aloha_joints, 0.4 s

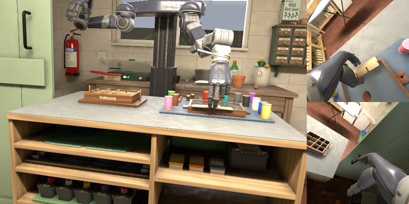R joints 79 94 -47 113 89 -98 34, 405 -310 1280, 0 0 -100, 100 0 0, 96, tips 15 -12 123, 21 106 124, 4 106 125, -13 107 122, -28 104 102. L joints 32 66 -23 26 26 -69 -13, 644 456 959, -26 -4 -97, -95 -16 26, 42, tips 15 -18 124, 24 -75 125, 7 -76 125, -10 -40 66, -22 -39 60. Torso joints 687. Base. Camera 1576 576 1115, -92 -35 -18, -36 93 5
[0.556, 1.153, -0.407, 0.461, 0.457, -1.207, -0.229, 0.44, 0.015, -0.018, 0.124, 0.024, -0.075, 0.125, 0.007, -0.076, 0.125, -0.010, -0.040, 0.066, -0.022, -0.039, 0.060, 1.378, 1.640, -0.819, 1.971, 1.561, -1.702, 0.592, 1.00, 0.015, -0.012, 0.123, 0.021, 0.106, 0.124, 0.004, 0.106, 0.125, -0.013, 0.107, 0.122, -0.028, 0.104, 0.102, 0.687, 0.000, 0.000, 0.000]

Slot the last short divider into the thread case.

[0.558, 1.122, -0.405, 0.457, 0.452, -1.172, -0.236, 0.34, 0.015, -0.024, 0.124, 0.023, -0.072, 0.125, 0.006, -0.073, 0.125, -0.010, -0.040, 0.065, -0.021, -0.039, 0.059, 1.379, 1.639, -0.818, 1.972, 1.562, -1.702, 0.592, 1.00, 0.015, -0.012, 0.123, 0.021, 0.106, 0.124, 0.004, 0.106, 0.125, -0.013, 0.107, 0.122, -0.028, 0.104, 0.102, 0.687, 0.000, 0.000, 0.000]
